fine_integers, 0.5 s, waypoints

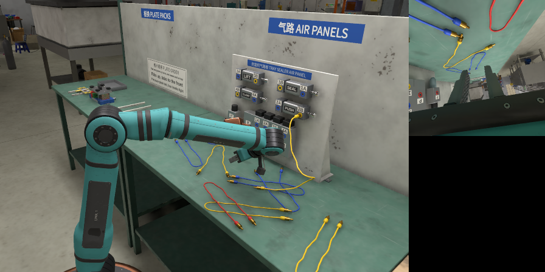R 648 112 987, -30 72 -63, -92 -38 0, 28. Base. Camera 214 -944 1597, 25 88 -41, 96 -28 0
64803,11194,98704,-20503,13714,9857,2829,0,0,0

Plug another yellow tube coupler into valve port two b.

76267,5063,93538,-21167,12998,10230,2828,20,11,1
